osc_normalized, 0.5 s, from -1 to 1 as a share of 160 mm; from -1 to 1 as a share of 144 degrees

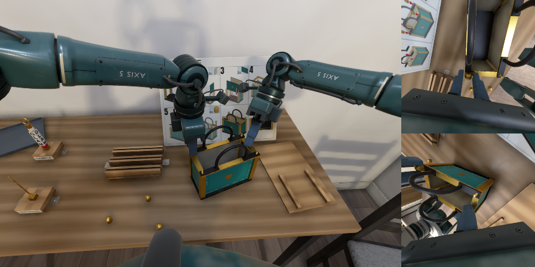R 460 -204 137, -36 38 -85, 59 -61 -53, 0. L 459 -43 142, 0 0 -100, -100 -6 0, 22. Base. Head -9 43. Camera 110 -12 523, 72 -11 -69, -15 -99 0

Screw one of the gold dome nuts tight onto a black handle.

[0.000, 0.000, 0.000, 0.000, 0.000, 0.000, 1.00, -0.003, 0.000, 0.002, 0.000, 0.000, 0.002, 1.00, 0.000, 0.000, 0.000, 0.000, 0.000]
